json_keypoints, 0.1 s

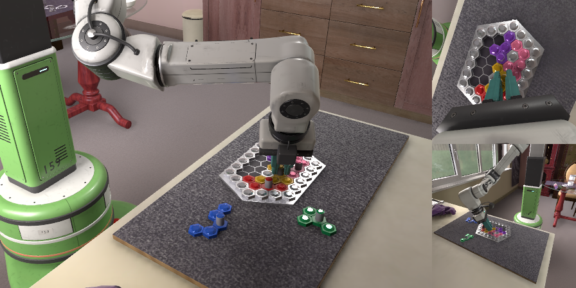R 795 -49 43, -20 38 -90, 88 48 0, 13. Base. Camera 1069 -722 524, -46 72 -52, 84 54 0
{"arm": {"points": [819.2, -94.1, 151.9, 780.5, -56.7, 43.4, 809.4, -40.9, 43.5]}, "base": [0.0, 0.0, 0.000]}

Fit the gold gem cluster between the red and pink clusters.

{"arm": {"points": [819.3, -94.1, 151.6, 774.8, -59.7, 43.2, 815.0, -37.7, 43.3]}}
